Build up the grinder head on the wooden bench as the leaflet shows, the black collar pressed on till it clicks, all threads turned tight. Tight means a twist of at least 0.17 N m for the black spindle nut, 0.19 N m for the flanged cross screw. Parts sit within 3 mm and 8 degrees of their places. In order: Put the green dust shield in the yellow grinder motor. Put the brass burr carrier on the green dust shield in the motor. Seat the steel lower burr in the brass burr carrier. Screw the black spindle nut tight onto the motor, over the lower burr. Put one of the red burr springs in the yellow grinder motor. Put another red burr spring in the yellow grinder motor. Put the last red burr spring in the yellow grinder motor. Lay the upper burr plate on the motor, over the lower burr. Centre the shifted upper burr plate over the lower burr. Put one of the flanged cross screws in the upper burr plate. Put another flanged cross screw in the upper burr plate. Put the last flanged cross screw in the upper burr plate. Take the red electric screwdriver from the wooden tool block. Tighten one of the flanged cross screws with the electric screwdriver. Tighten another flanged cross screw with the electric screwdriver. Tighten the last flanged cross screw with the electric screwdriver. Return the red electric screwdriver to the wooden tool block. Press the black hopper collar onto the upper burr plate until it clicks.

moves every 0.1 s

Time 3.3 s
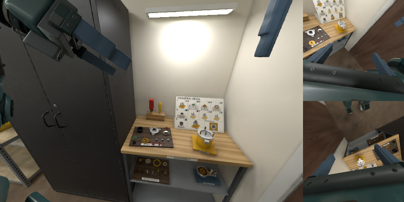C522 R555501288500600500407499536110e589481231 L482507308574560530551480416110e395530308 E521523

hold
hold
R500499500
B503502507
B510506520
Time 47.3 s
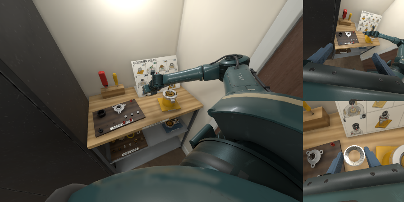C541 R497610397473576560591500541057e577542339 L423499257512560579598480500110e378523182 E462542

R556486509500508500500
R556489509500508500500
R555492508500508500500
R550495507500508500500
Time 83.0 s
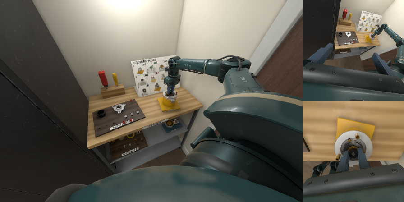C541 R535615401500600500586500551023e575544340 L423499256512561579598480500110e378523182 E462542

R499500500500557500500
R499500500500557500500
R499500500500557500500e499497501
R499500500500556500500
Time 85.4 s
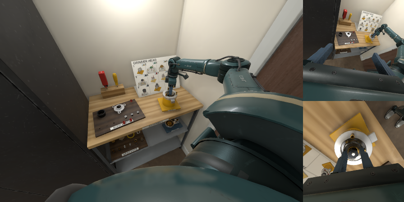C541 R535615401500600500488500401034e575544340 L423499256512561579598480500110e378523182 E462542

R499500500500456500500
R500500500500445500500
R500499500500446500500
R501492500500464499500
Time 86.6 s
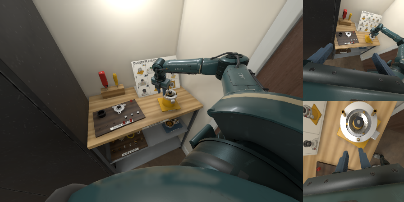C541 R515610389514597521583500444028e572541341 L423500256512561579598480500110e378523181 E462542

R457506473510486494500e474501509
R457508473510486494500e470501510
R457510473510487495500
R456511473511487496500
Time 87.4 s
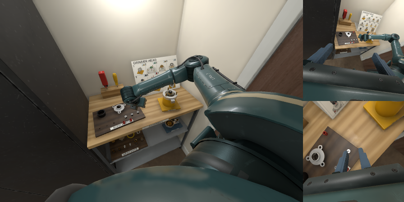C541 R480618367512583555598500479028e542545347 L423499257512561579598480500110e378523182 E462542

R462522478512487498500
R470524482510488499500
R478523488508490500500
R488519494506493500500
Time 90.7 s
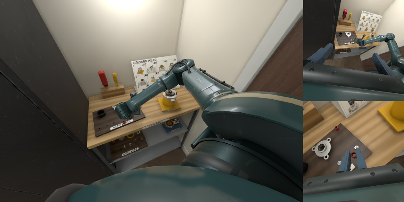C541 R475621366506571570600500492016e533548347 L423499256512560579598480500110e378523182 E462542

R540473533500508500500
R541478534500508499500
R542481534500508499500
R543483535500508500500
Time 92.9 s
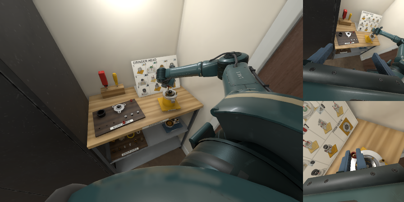C541 R533607413533571562588500453016e573540341 L423499256512561579598480500110e378522182 E462542

R500505500
R500506500
R500506500
R500506500
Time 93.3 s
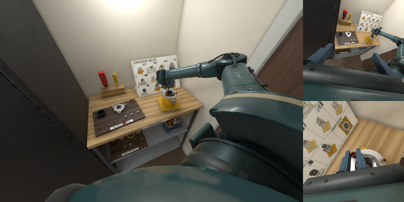C541 R533610413533571562588500453016e572541341 L423499256512561579598480500110e378522182 E462542

R499505500
R499505500
R500505500
R500506500e497498502
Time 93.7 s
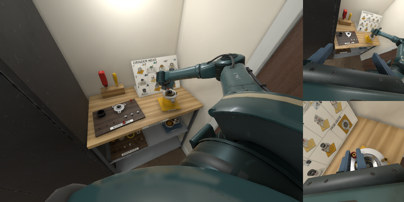C541 R533612413533571562588500453016e572542341 L423499256512561579598480500110e378522182 E462542

R500506500
R500505500
R500506500
R500505500
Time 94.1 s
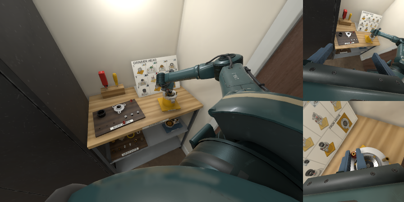C541 R533614413533570563588500453016e571542342 L423499256512560579598480500110e378523182 E462542

R500505500
R500500500
hold
hold
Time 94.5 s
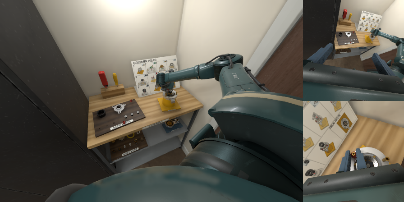C541 R533614413533571563588500453016e571542342 L423499256512561579598480500110e378523182 E462542

hold
hold
hold
R500501500500500500510
R500501500500500500507
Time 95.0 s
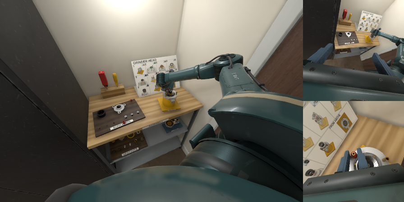C541 R533614413533571562588500453025e571542342 L423499256512561579598480500110e378523182 E462542

hold
hold
R500495500
R500487500
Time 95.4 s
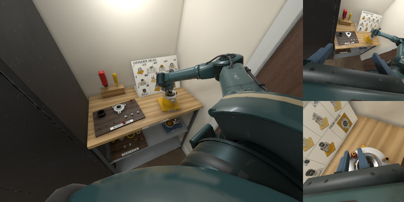C541 R533613413533571562588500453023e571542342 L423499256512561579598480500110e378523182 E462542

R498482500500499500500
R495481500500497500500
R483486499500492500505
R466492498501486499500
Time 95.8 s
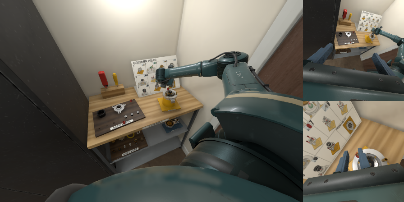C541 R528606413528571565592500460028e573540341 L423499257512561579598480500110e378523182 E462542

R451498497501483499500
R444503496501483499500e475498509
R443506496501483500500e470499510
R442509496502484500500
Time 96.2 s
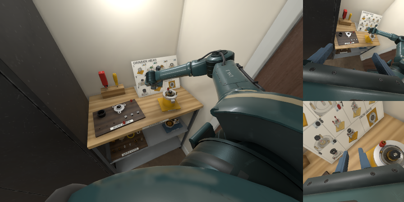C541 R505608412512569571599499484028e563539344 L423499256512561579598480500110e378523182 E462542

R443512495502484500500
R443514495501484500500
R445515495501484500500
R445518495501485501500e465509503
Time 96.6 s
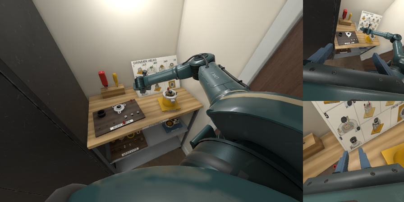C541 R482614409496568573600499506028e550543347 L423499256512561579598480500110e378523182 E462542

R447521494501485501500
R449525495501484501500
R457528495501485500500
R467528496502487500500
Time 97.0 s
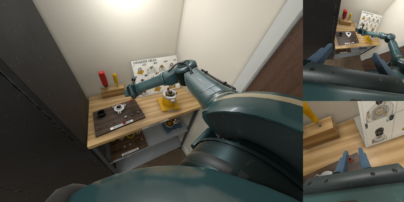C541 R462625407480567572596499527028e536549347 L423500256512561579598480500110e378523182 E462542

R479525497501491501500
R489520499500494501500
R496513500
R499506500500498500500
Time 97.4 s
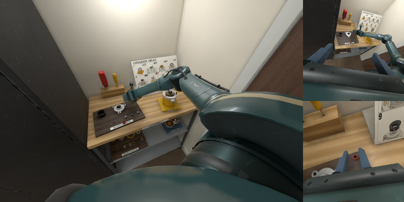C541 R458632407474566570594500534028e531555346 L423500256512561579598480500110e378523182 E462542

R500501500
hold
hold
R501508500e497501499
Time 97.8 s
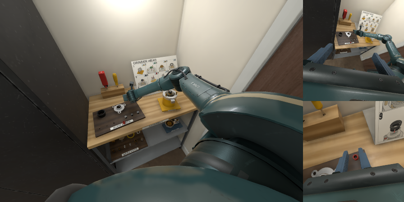C541 R458632407474566570594500535028e532555346 L423500256512561579598480500110e378523182 E462542

R500515500
R500517500
R500515499
R500509500
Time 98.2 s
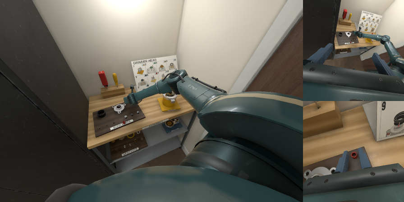C541 R458639407474566570594500535028e529558345 L423499256512561579598480500110e378523182 E462542

hold
hold
R500499500500500500484
hold
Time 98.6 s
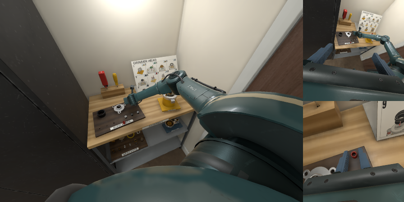C541 R458639407474566570594500535022e529559344 L423499256512561579598480500110e378523182 E462542

hold
hold
hold
hold
R500492500
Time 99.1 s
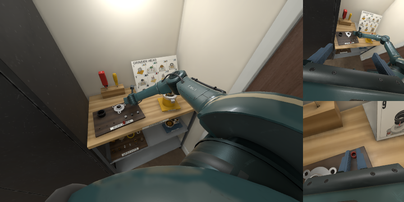C541 R458639407474566570594500535016e529559345 L423499256512561579598480500110e378523182 E462542

R502482500500501500500
R508470499500503500500
R516463497500505500500e523474506
R529460495500506500500e533472506
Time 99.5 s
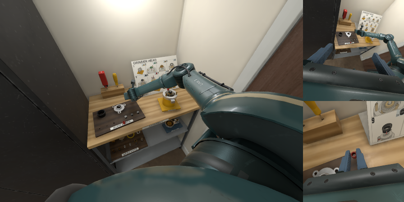C541 R463626406477566572595500531016e535552347 L423500257512561579598480500110e378523182 E462542

R539463494500507500500e538475504
R547470493500508500500e545479500
R550474492500508500500e544483497
R552478491500508500500
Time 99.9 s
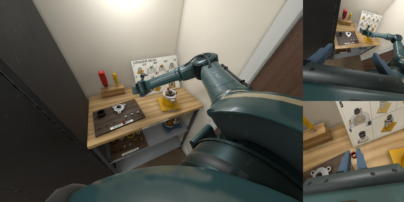C541 R482613403485566574598500520016e553543347 L423499257512561579598480500110e378523182 E462542

R553480491500508500500
R554483491500508499500
R555485491500508499500
R555489491500508500500
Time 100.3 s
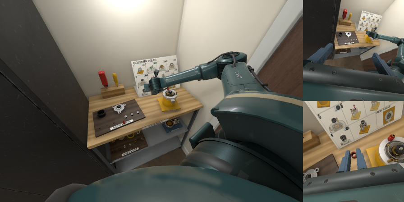C541 R504606399493566575600500509016e572540341 L423499256512560579598480500110e378523182 E462542

R554492491500509500500
R549496491500508500500
R540499493500507500500
R528504495500506500500
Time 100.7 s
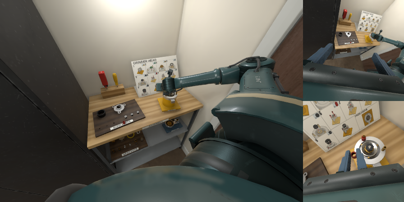C541 R523604395501566575600500498016e588541332 L423499256512560579598480500110e378523182 E462542

R517507497500505500500
R508506499500503499500
hold
hold
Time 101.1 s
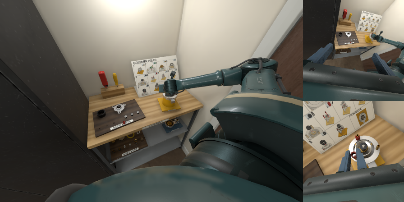C541 R526606395504566575600499495016e589542331 L423499256512561579598480500110e378523182 E462542

hold
R500501500
R500503500
R500505500
R500506500
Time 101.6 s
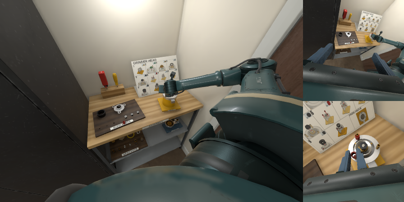C541 R526608395504566575600499495016e589542331 L423499256512561579598480500110e378523182 E462542

R500506500
R500506500
R500506500
R500506500
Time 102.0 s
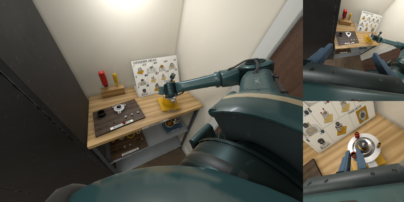C541 R526610395504566575600499495016e588543332 L423499256512561579598480500110e378523182 E462542

R499505500e498497503
R500505500
R500505500
R500507500
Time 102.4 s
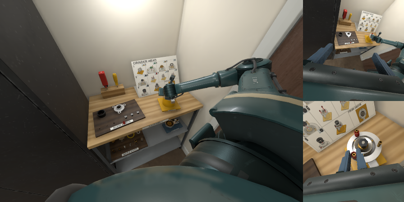C541 R526613395504566575600499495016e587542333 L423500256512560579598480500110e378523182 E462542

R500506500
R500505500
R500505500
R500506500
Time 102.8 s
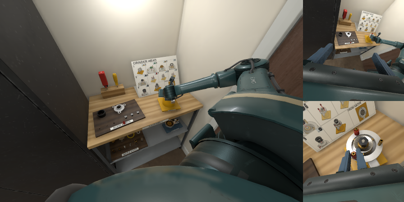C541 R526615395504565576600499495016e587543333 L423500256512560579598480500110e378523182 E462542

R500500500
hold
hold
hold
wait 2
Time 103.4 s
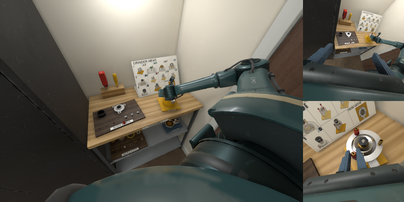C541 R526614395504566575600499495016e587543333 L423500256512561579598480500110e378523182 E462542

R500500500500500500510
R500500500500500500507
hold
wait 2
R500495500
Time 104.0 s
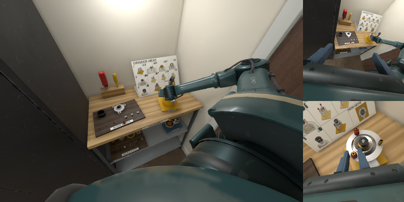C541 R526614395504566575600499495023e587543333 L423500256512561579598480500110e378523182 E462542

R500490500
R500486500
R498486499500499500505
R488487493499495500500
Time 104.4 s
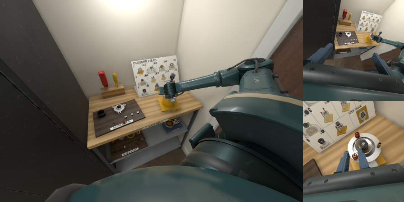C541 R526610395504566575600499495027e588542332 L423500256512561579598480500110e378523182 E462542

R475489487498491500500
R462494480497488500500
R453500474497487500500
R449504471497488500500e472497519
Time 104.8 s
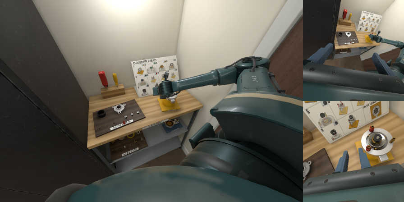C541 R512607387493568573599500511028e584542335 L423500256512561579598480500110e378523182 E462542

R449506471498488500500e467497519
R450508471498489500500e465499518
R450511471497489500500e461501517
R450512472497489499500e459501516
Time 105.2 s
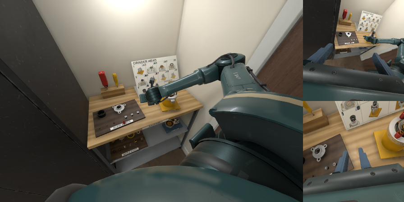C541 R491610375481571568596500527028e570541342 L423500256512561579598480500110e378523181 E462542

R451513472498489499500e457503513
R452516472498489499500
R452518472498488500500
R454521473498488500500
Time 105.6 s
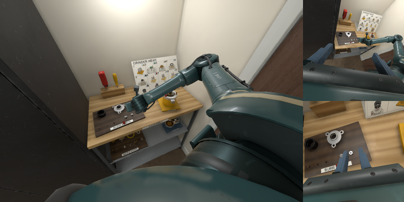C541 R470617363472573562591500542028e552544347 L423500256512561579598480500110e378523182 E462542

R457524474498489499500e459512502
R464527478498490499500e465512500
R473527484498491499500e473513498
R484524490498493499500e486512498
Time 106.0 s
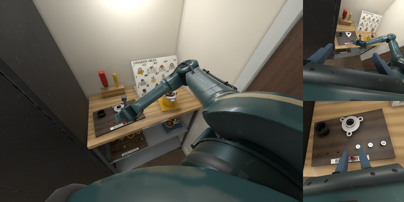C541 R455627354464575555584500554028e537550347 L423500256512561579598480500110e378523182 E462542

R493518495499496500500e493510498
R498510499500498500500
R500504500500499500500
hold
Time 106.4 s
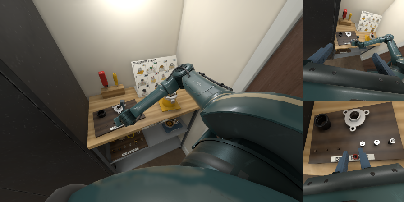C541 R453633353462576553582500558028e535553346 L423500256512561579598480500110e378523181 E462542

hold
R500507500
R500515500
R500518499
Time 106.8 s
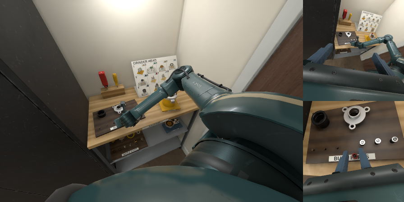C541 R453636353462576553582500558028e534554346 L423500256512561579598480500110e378523181 E462542

R500514500
R501509500
hold
hold
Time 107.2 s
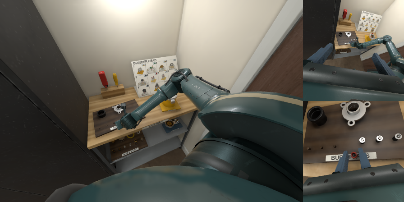C541 R454640353462576553582500558028e534557346 L423500256512561579598480500110e378523181 E462542

R500499500500500500484
hold
hold
R500500500
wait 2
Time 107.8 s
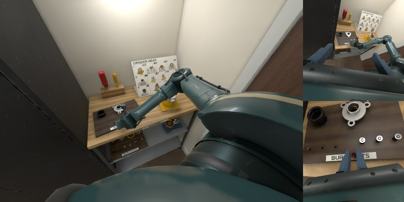C541 R454639353462576553582500558016e534557346 L423500256512561579598480500110e378523181 E462542

R501489500e501491502
R503476502500501500500e506482504
R514465508500502500500
R527462514500503500500
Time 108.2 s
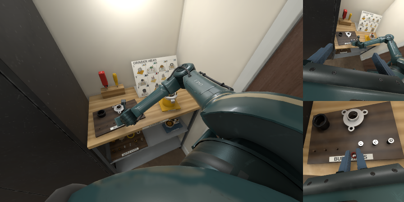C541 R456631354463576554582500557016e537551347 L423500257512560579598480500110e378523182 E462542

R538465520500503500500
R544470522500503500500e551479497
R547476524500504500500e553481493
R548479525500504500500e554486488
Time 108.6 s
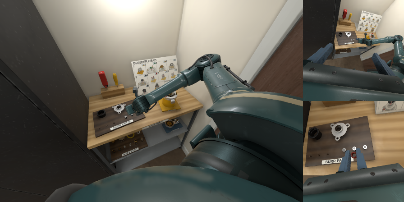C541 R473618363465576555585500553016e558542346 L423500257512560579598480500110e378523181 E462542

R550482525500503500500e555490483 Le501499499
R551484525500503500500
R551486526500503500500
R551487526500503500500
